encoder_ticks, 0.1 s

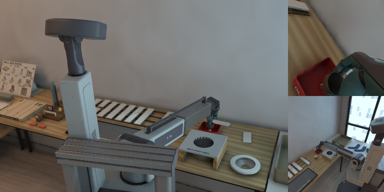R joints 21 81 309 17 -51 -37, 874 -262 60, -5 -6 -100, 99 13 -6, 45, tips 15 17 122, 24 77 123, 6 77 123, -8 29 64, -17 31 56. Torso joints 692. Base. Camera -1056 -376 1196, 87 25 -43, 25 -97 -6
2288,2969,309,2246,1468,1624,45,15,17,122,24,77,123,6,77,123,-8,29,64,-17,31,56,692,0,0,2048

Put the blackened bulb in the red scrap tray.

2289,2967,309,2248,1468,1620,46,15,16,122,24,78,123,6,78,123,-7,29,64,-17,31,57,691,0,0,2048
